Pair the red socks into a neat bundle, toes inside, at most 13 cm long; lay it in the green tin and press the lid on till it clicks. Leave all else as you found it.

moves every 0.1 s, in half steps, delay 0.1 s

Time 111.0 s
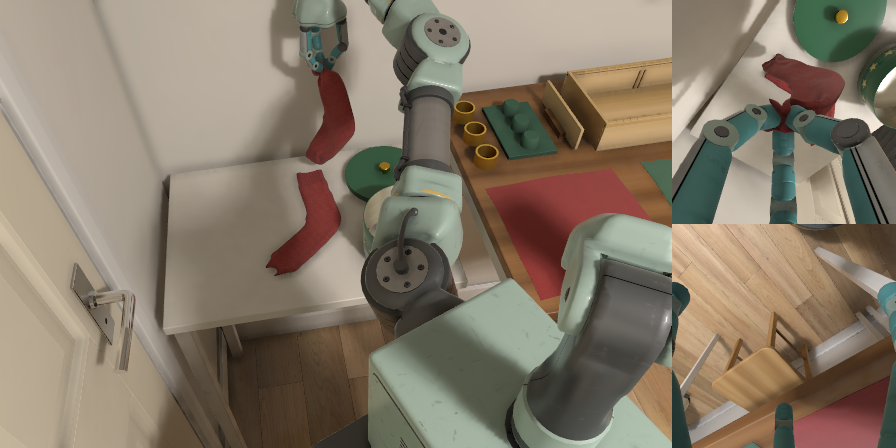C549 R608685354500600500450500587142t500418647i571541647m429541647e649640298 L486653485500600500598500481003t500509648i508495649m492495646e528618434

L498506494
L497510492
L497516490
L497518490
L496520488
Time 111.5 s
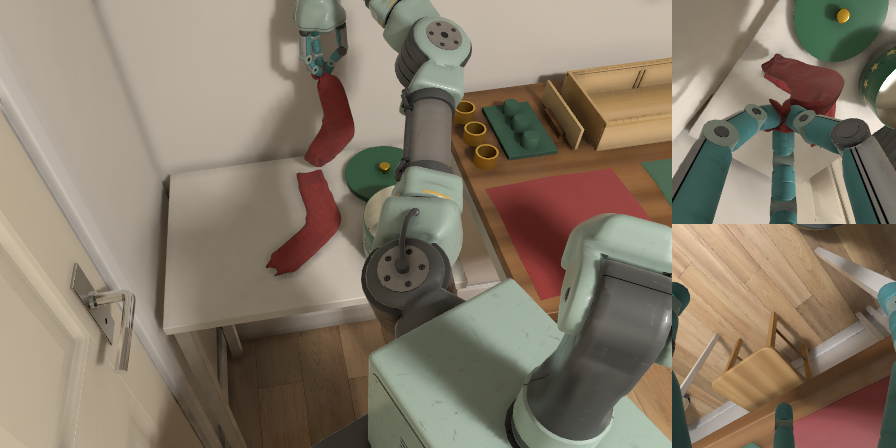C549 R608685354500600500450500587142t500418647i571541647m429541647e649640298 L486655484500600500598500481003t500509648i508495649m492495646e529620434

L496520488
L496520488
L496520485500498500500
L495522484
L494524479498496501500
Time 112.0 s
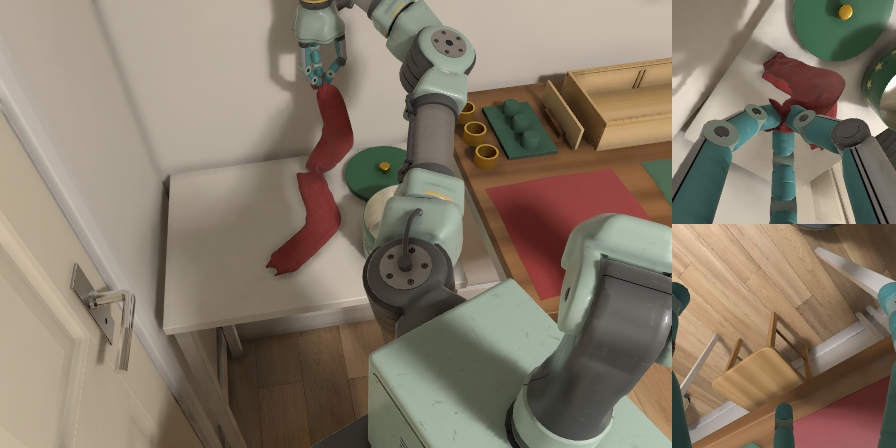C549 R608685354500600500450500587142t500418647i571541647m429541647e649640298 L485660482500600500598500482003t500509648i508495649m492495646e531624434

L493528475498496501500e514522502
L490528472500496500500
L489530468500496500500
L490530465
L488532463500496500500
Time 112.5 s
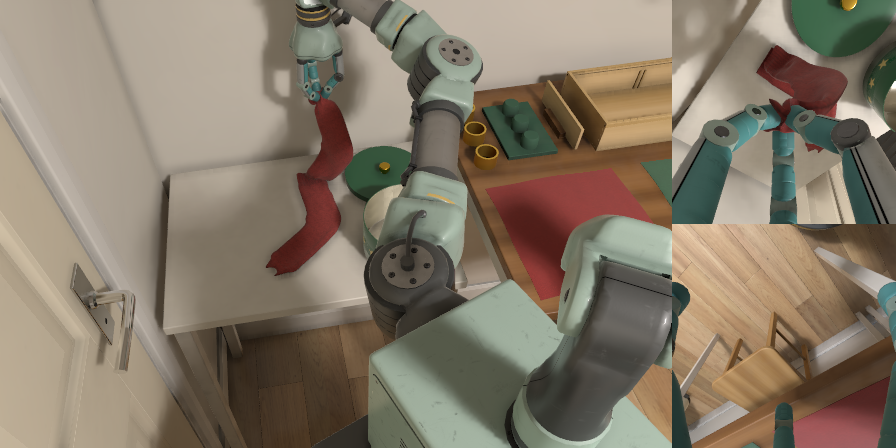C549 R608685354500600500450500587142t500418647i571541647m429541647e649640298 L484666477500600500599500484003t500509648i508495649m492494646e535628434

L487532462
L486534460
L486534457
L486536457
L485536456
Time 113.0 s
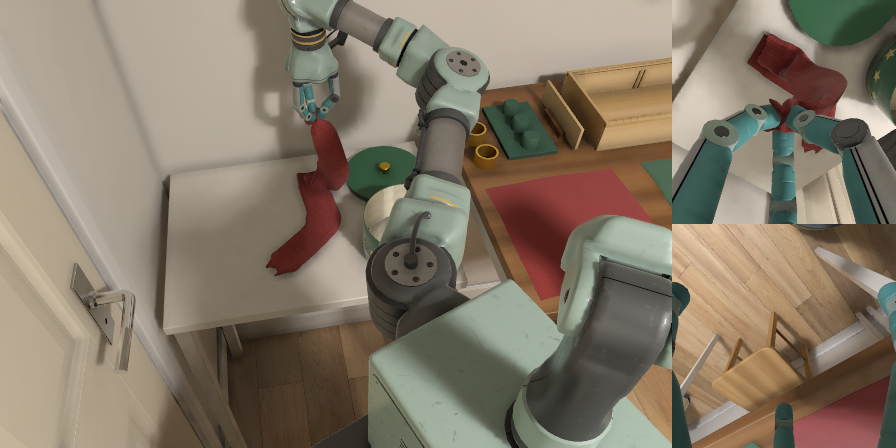C549 R608685354500600500450500587142t500418647i571541647m429541647e649640298 L482672471500600500599500486003t500509648i508495649m492494646e537632434

L484538454
L485538453
L484538451
L484538451
L485538453500502500500
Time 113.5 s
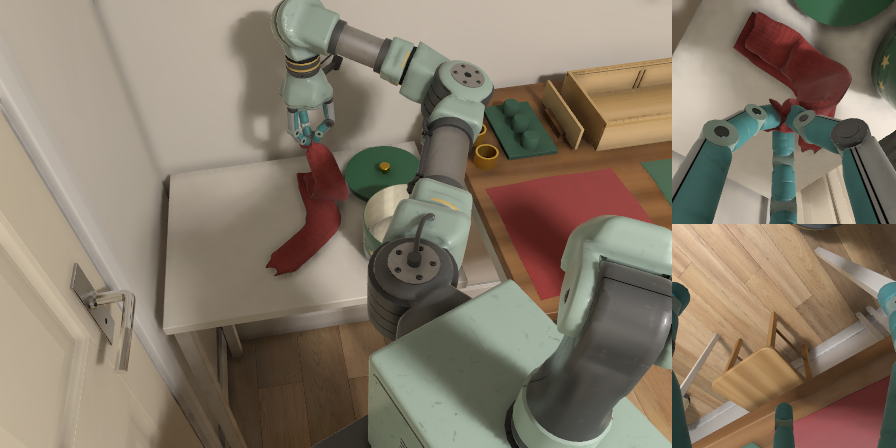C549 R608685354500600500450500587142t500418647i571541647m429541647e649640298 L479681462500600500599500486003t500509648i508495649m492494646e540639434

L484538454500504500500
L486536457500506500500
L486532460
L489526468500504500500
L493518475
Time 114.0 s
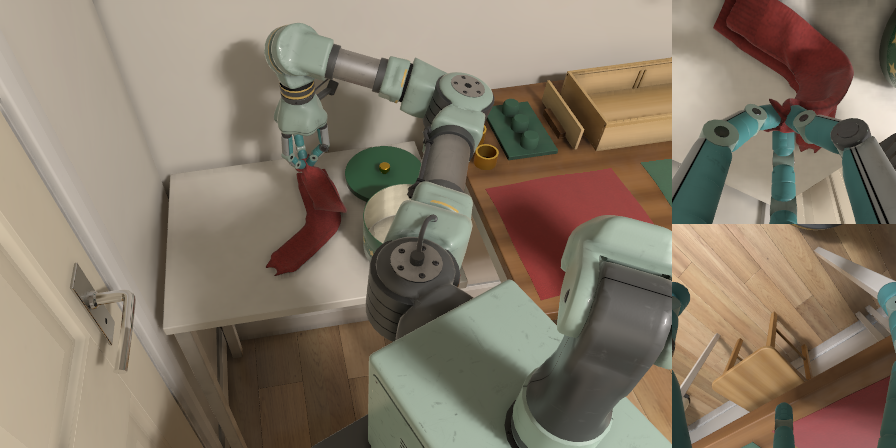C549 R608685354500600500450500587142t500418647i571541647m429541647e649640298 L476688455500600500599500483003t500509648i508495649m492495646e541643433

L496508485500502500500
hold
hold
L499498496
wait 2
L498500494e500498500
L497504490
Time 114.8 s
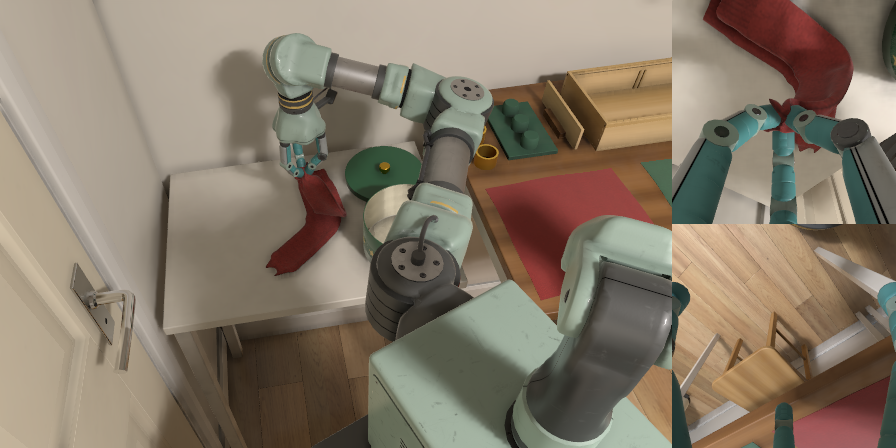C549 R608685354500600500450500587142t500418647i571541647m429541647e649640298 L476690453500600500598500482003t500509648i508495649m492495646e541644433

L494512479500502500500
L489520470500504500500
L487528462500506500500
L485534456500506500500
L484538454500508500500
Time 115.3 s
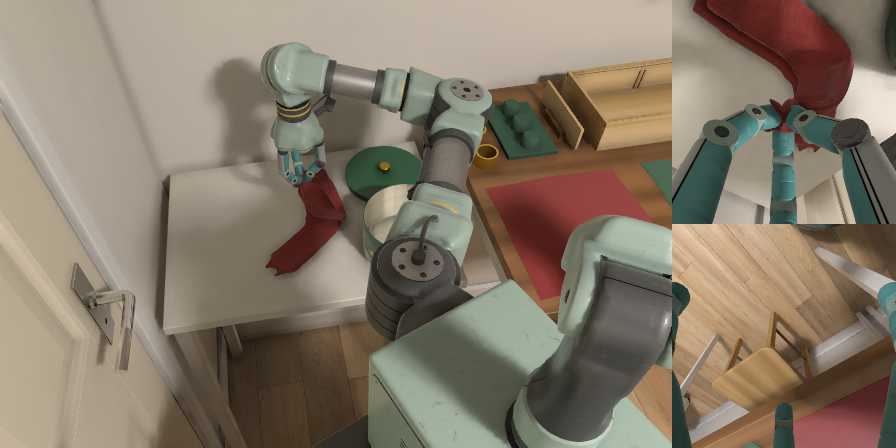C549 R608685354500600500450500587142t500418647i571541647m429541647e649640298 L475693450500600500598500480003t500509648i508495649m492495646e541645433

L484540454500508500500
L484540454500510500500
L485540456500512500500
L485540456500512500500
L486540457500514500500
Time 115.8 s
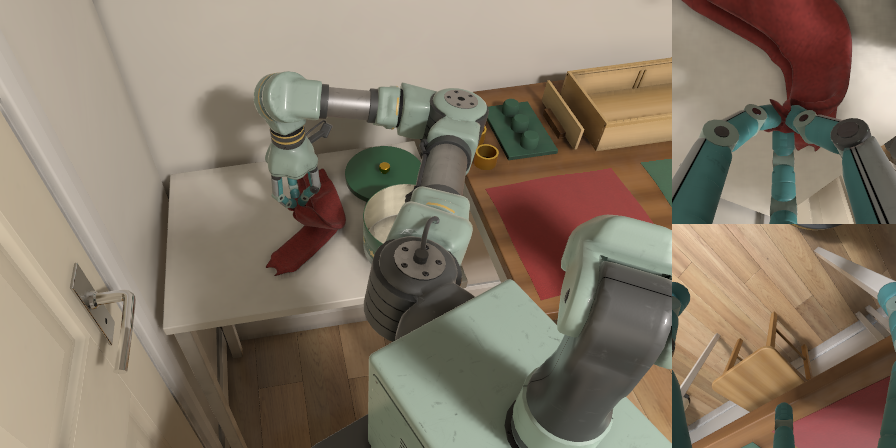C549 R608685354500600500450500587142t500418647i571541647m429541647e649640298 L471702441500600500597500474003t500509648i508495649m492495646e540651433

L486540460500514500500
L487538462500514500500
L488536466500514500500
L489532468500514500500
L491530469500512500500
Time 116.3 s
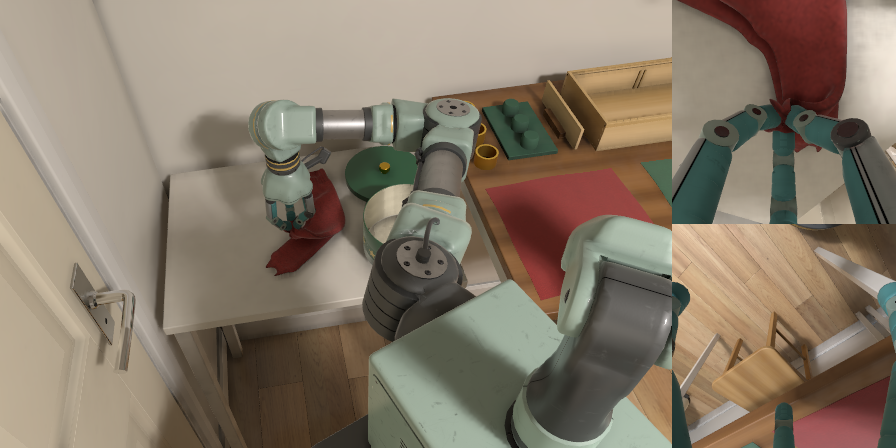C549 R608685354500600500450500587142t500418647i571541647m429541647e649640298 L469710434500600500594500465003t500509648i508494648m491495646e538655433

L492526473500512500500
L493520478500510500500
L495512484
L497506490500504500500
hold
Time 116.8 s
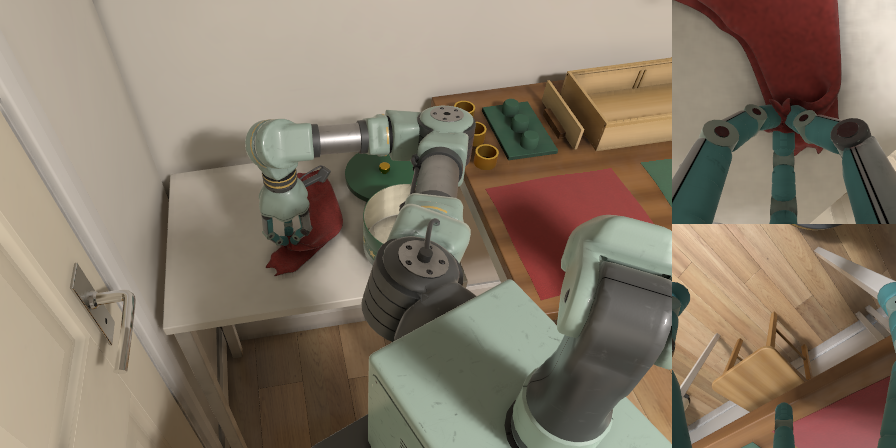C549 R608685354500600500450500587142t500418647i571541647m429541647e649640298 L468714430500600500591500459003t500509648i508494648m491495646e537657433

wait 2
Lt500482490i477514484m519511488
Lt500492493i487509489m510506492
L498496497t500510498i505498496m494497498
Lt500522499i518490498m482490500
Lt500523500i521488500m480488502
